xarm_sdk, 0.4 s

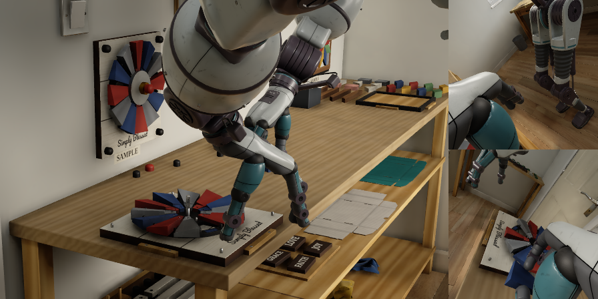R 513 113 94, -3 9 -100, 0 100 9, 16, tips 24 32 133, 26 82 136, 9 55 79. L 291 384 103, 1 0 -100, 25 97 0, 119, tips 21 14 152, 33 -129 154, 9 -130 154. Base. Camera -402 1255 531, 65 -72 -27, -74 -67 2
right.set_servo_cartesian([512.6, 112.7, 94.4, 174.9, -1.5, 179.9])
right.set_gripper_position(113)
right.move_thumb(24.3, 32.4, 133.5)
right.move_index(25.5, 82.2, 135.9)
right.move_middle(8.6, 55.0, 79.3)
left.set_servo_cartesian([290.7, 383.9, 103.2, 179.8, 0.3, 165.5])
left.set_gripper_position(850)
left.move_thumb(21.4, 13.8, 151.7)
left.move_index(33.3, -129.5, 153.8)
left.move_middle(8.9, -130.2, 154.4)
base.move(0.0, 0.0, 0.0)

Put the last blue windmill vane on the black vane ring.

right.set_servo_cartesian([499.5, 214.4, 152.1, 172.6, -7.2, 171.9])
right.set_gripper_position(4)
right.move_thumb(26.1, 48.7, 126.9)
right.move_index(28.7, 65.2, 127.9)
right.move_middle(8.6, 55.1, 79.2)
left.set_servo_cartesian([291.2, 384.0, 102.8, 179.8, 0.3, 165.5])
left.move_thumb(21.4, 13.9, 151.7)
left.move_index(33.3, -128.8, 154.0)
left.move_middle(8.8, -130.5, 154.4)
base.move(0.0, 0.1, 0.0)
